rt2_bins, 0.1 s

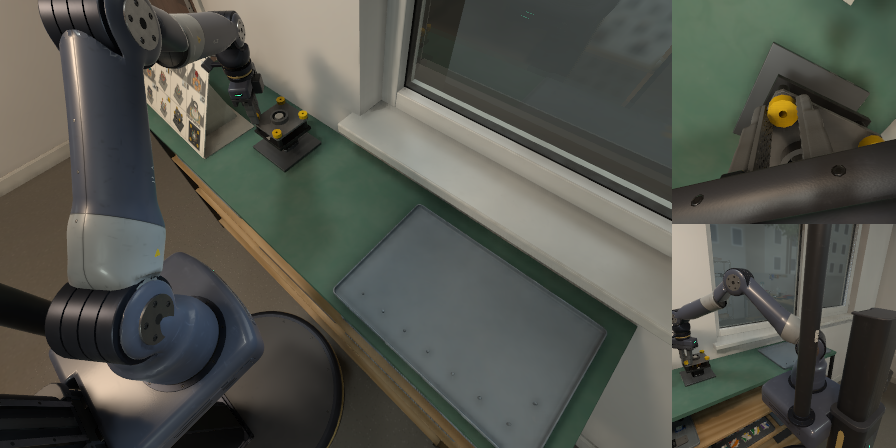R 519 372 125, 0 0 -100, 72 69 0, 24. Base. Camera 207 -304 691, 32 40 -86, 70 -71 -7

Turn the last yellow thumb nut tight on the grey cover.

0 127 128 128 127 128 83 212 128 128 128
